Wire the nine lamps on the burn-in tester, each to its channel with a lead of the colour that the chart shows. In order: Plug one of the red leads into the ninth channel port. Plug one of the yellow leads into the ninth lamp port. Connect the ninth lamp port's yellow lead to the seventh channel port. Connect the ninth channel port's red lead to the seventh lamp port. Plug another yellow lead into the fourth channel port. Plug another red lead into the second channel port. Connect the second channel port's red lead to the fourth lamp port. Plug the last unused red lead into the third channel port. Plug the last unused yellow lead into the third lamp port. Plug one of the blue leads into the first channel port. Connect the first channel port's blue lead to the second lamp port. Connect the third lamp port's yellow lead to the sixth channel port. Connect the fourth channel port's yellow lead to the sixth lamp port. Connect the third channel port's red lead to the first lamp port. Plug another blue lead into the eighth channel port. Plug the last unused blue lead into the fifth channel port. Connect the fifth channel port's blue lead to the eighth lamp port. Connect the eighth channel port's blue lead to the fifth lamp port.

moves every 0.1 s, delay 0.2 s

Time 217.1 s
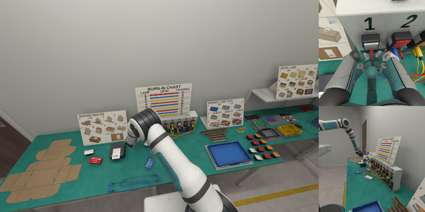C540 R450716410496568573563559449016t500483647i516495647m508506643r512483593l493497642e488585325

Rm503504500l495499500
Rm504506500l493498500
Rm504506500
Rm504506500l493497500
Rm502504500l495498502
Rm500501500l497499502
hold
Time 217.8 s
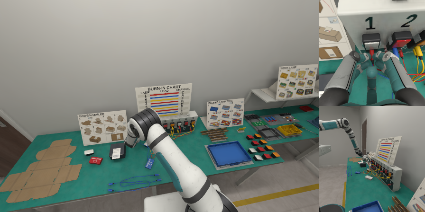C540 R450716410496568573563559449021t500483647i516495647m513514643r512483593l484495642e488585325

hold
hold
R502491488
R503485475500499500500
R503490464501493501500m499500502l501500501
R504502458501486501500m498499502l501501502
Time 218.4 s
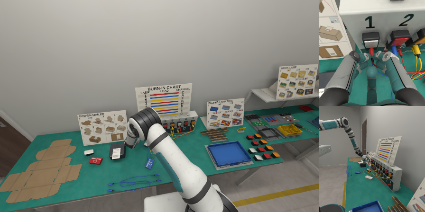C540 R450713404495568573563559449021t500483647i516495647m512513643r512483593l483494644e488581322

R505507457501480501500m497498502l502501502
R504505458501477501500m498500502l501501501
R504503456500476501500l501500501
R504502452500473502500
R504502449501471502500
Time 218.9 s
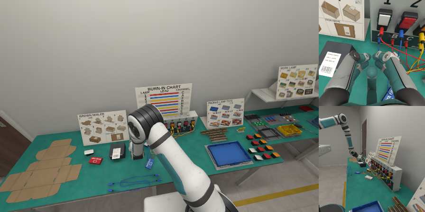C540 R451715379465567566577560479020t500483647i516495647m510513646r512483593l484495646e490575320

R504502446501470502500
R504502445501469502500
R504502446501468502500
R504502446501468502500
R504502446500468502500
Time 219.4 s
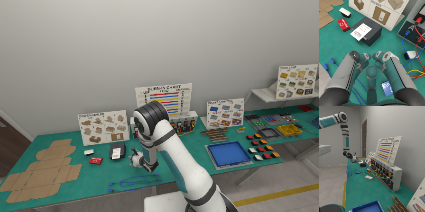C540 R451716353436565542576562520020t500483647i516495647m510513646r512483593l485495647e494574323

R503505448500469502500
R502513453501470503500
R502523459501473502500
R502532468501482501500
R502533477500491501500
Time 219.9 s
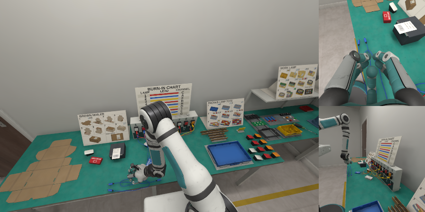C540 R452722325422562503553564556020t500483647i516495647m510513646r512483593l485495647e496582330

R502529483500496501500
R502520488
R501509494
hold
hold
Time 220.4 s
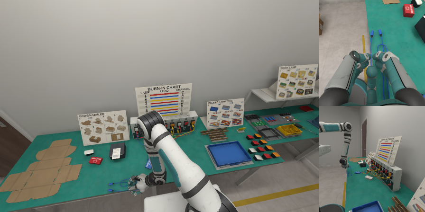C540 R452735316421562496547564561020t500483647i516495647m510513646r512483593l485495647e491596334

hold
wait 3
R506495502500505500500
R510491505500511500500
R509491505500520500500
R506494502500527500500
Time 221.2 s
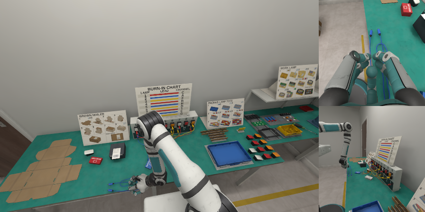C540 R454733318421562502552564557020t500483647i516495647m510513646r512483593l485495647e491595333

R506497501500531500500
R507498501501532500500
R507498502501532499500
R506498501501526500500
R504498500501514500500
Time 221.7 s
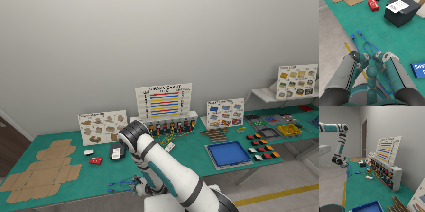C540 R458732321434562542574564521020t500483646i516495647m509513646r512483593l485495647e472597314

R502499500501505500500
hold
hold
hold
hold
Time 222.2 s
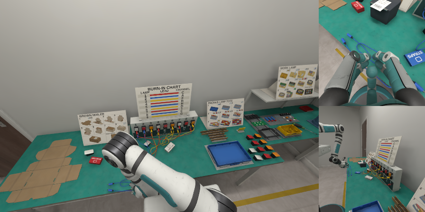C540 R459731321440562550576564512020t500483647i516495647m510513646r512483593l485495647e467597306

R497494512
R492490525500501500500
R490488531500505500500
R490489528500511500500
R491491521500520500500
